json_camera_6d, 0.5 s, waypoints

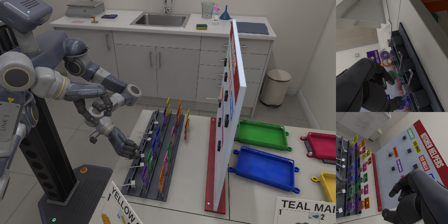R -187 13 645, 29 79 53, 69 -56 46, 15, tips 15 25 125, 15 67 126, 6 43 75, -10 40 66, -21 39 59. L -129 170 965, 83 35 43, -16 -59 79, 16, tips 15 -25 124, 15 -68 125, 7 -43 73, -10 -40 66, -22 -39 59. Base. Camera 788, 0 -80 -60
{"right": {"position": [-0.187, 0.013, 0.645], "rotation": [-0.663, -0.238, 0.710, 0.691, -0.558, 0.459], "gripper": 0.015, "thumb": [0.015, 0.025, 0.125], "index": [0.015, 0.067, 0.126], "middle": [0.006, 0.043, 0.075], "ring": [-0.010, 0.040, 0.066], "little": [-0.021, 0.039, 0.059]}, "left": {"position": [-0.129, 0.170, 0.965], "rotation": [-0.525, 0.734, 0.432, -0.165, -0.585, 0.794], "gripper": 0.016, "thumb": [0.015, -0.025, 0.124], "index": [0.015, -0.068, 0.125], "middle": [0.007, -0.043, 0.073], "ring": [-0.010, -0.040, 0.066], "little": [-0.022, -0.039, 0.059]}, "base": [0.000, 0.000, 0.000]}

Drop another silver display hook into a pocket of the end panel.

{"right": {"position": [-0.187, 0.013, 0.645], "rotation": [-0.663, -0.237, 0.710, 0.691, -0.557, 0.460], "gripper": 0.015, "thumb": [0.015, 0.025, 0.125], "index": [0.015, 0.068, 0.126], "middle": [0.006, 0.043, 0.075], "ring": [-0.010, 0.040, 0.066], "little": [-0.021, 0.039, 0.059]}, "left": {"position": [-0.116, 0.189, 0.983], "rotation": [-0.526, 0.736, 0.426, -0.176, -0.585, 0.792], "gripper": 0.015, "thumb": [0.014, -0.024, 0.124], "index": [0.015, -0.068, 0.125], "middle": [0.007, -0.043, 0.074], "ring": [-0.010, -0.040, 0.066], "little": [-0.022, -0.039, 0.059]}, "base": [0.000, 0.000, 0.000]}
